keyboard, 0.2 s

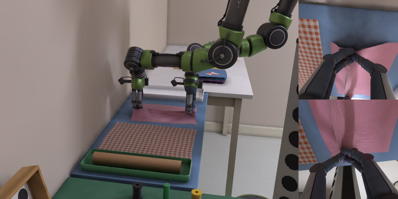R 177 545 1363, 1 100 4, 21 -4 98, 0, tips 0 -17 143, 12 -5 144, -12 -4 144. L -41 545 1385, -1 100 -3, 20 4 98, 0, tips 0 16 142, 12 5 144, -12 8 142. Base. Camera 1365, 0 34 94, 100 -1 0

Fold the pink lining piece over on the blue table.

R> a3 r12 s13 L> a2 r12 s13 thumb 0 -1 0
